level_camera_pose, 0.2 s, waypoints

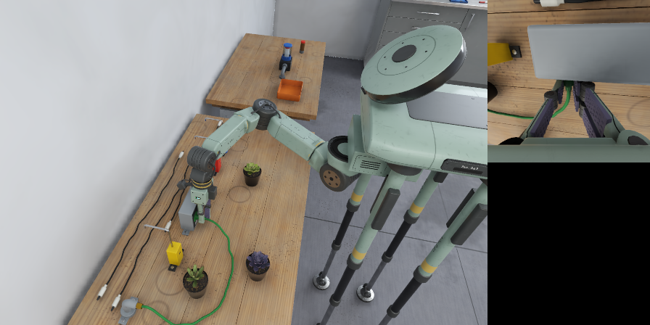R -122 917 709, -4 99 -13, 23 14 96, 15. Base. Camera 975, 2 68 73, 100 -2 0
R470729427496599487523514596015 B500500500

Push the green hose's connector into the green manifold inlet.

R471727427495599488522513597027
